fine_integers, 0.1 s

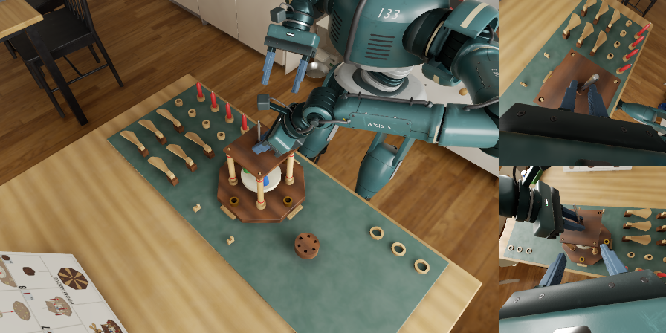R 369 -34 269, 61 22 -76, 35 -94 0, 65. L 478 10 182, 21 -58 -79, -94 -35 0, 22. Base. Camera 864 421 833, -39 -46 -79, -72 69 -5
36876,-3421,26908,-27958,-5021,-10281,6470,47781,970,18193,21847,-15138,7548,2165,0,0,0

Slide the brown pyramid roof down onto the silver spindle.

36856,-3438,26890,-27958,-5022,-10282,6470,47755,969,17936,21840,-15141,7562,2042,1,0,0
